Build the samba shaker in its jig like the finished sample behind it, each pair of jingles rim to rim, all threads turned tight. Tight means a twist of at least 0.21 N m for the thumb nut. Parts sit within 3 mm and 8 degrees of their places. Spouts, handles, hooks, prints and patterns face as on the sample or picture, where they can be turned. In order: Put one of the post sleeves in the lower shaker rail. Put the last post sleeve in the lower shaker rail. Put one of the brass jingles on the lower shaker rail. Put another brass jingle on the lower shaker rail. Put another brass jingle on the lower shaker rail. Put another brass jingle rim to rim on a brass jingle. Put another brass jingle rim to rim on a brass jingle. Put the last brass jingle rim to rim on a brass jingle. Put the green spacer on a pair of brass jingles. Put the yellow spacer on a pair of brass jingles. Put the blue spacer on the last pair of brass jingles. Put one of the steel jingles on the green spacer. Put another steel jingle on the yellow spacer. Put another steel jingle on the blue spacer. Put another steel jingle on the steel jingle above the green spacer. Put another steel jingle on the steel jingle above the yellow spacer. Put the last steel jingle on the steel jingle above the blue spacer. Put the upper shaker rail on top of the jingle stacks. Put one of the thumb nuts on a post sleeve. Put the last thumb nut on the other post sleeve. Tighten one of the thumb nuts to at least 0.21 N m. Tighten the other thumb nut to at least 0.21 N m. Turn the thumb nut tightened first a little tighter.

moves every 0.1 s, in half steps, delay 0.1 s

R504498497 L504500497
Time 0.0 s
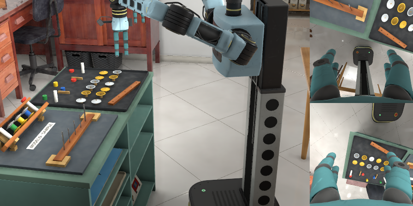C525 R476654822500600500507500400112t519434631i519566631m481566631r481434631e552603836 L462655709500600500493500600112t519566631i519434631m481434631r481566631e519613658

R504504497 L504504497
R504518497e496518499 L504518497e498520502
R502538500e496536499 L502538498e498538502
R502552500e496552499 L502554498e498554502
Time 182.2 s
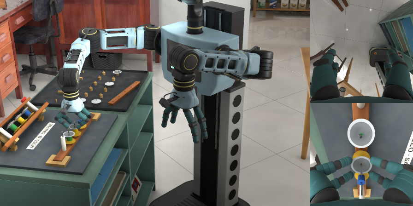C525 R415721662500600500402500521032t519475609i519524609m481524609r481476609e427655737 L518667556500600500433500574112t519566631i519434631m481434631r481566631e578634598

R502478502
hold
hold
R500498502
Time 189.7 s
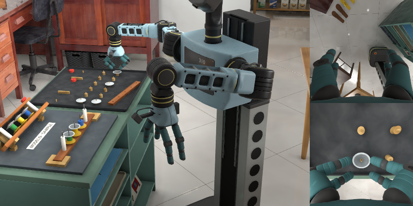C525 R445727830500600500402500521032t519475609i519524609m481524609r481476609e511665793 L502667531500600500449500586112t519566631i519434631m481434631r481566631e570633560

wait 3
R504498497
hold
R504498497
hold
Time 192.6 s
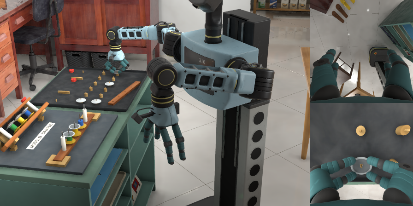C525 R445732830500600500402500521020t519482609i519518609m481518609r481482609e510667793 L502667531500600500449500586112t519566631i519434631m481434631r481566631e570633560

R502466498
R502452491e509494502
R497448468e518498500
R492452440
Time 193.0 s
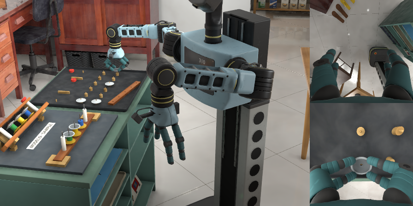C525 R445728830500600500402500521020t519482609i519518609m481518609r481482609e511666793 L502667531500600500449500586112t519566631i519434631m481434631r481566631e570633560

R485462407
R482472385
R480476363
R477480350
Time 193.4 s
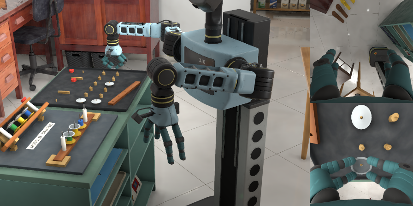C525 R442721817500600501402500521020t519482609i519518609m481518609r481482609e515665793 L502667531500600500449500586112t519566631i519434631m481434631r481566631e570633560

R477480341e492500500
R476482337e477504499
R474480338e463504498
R474480338
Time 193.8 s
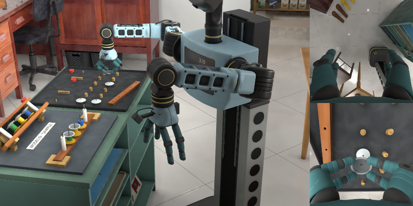C525 R438717791500600501402500521020t519482609i519518609m481518609r481482609e515665793 L502667531500600500449500586112t519566631i519434631m481434631r481566631e570633560

R474480338
R474480338
R474482338
R474480338
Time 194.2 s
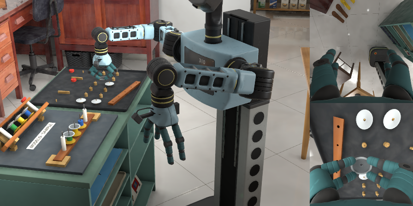C525 R433714764500600501402500521020t519482609i519518609m481518609r481482609e504664792 L502667531500600500449500586112t519566631i519434631m481434631r481566631e570633560

R474480336
R474480336
R476480335
R476480337
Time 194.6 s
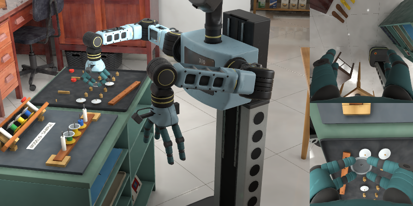C525 R429711737500600501402500521020t519482609i519518609m481518609r481482609e487660786 L502667531500600500449500586112t519566631i519434631m481434631r481566631e570633560

R476480337
R474482338e398466401
R475484340
R476488346
